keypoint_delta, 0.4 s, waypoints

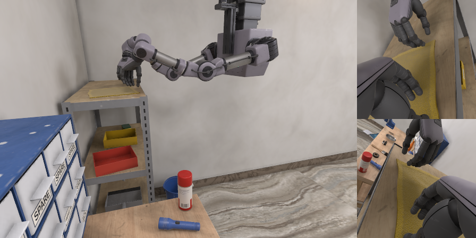R -308 146 1220, -1 100 -1, -7 -1 -100, 32, tips 15 23 125, 23 70 125, 5 70 125, -13 70 122, -33 71 109. L -234 146 1048, -1 100 -1, 77 0 -64, 32, tips 15 -23 124, 23 -70 126, 5 -70 125, -13 -70 122, -33 -72 110. Base. Camera 1492, -1 31 95, 100 2 0

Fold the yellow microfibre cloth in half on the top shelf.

R497532494503499508504500499t500500500i500499500m500500500r500500500l500500500 L493532505501499500503500502t500500500i500499500m500500500r500500500l500500500 B500500500
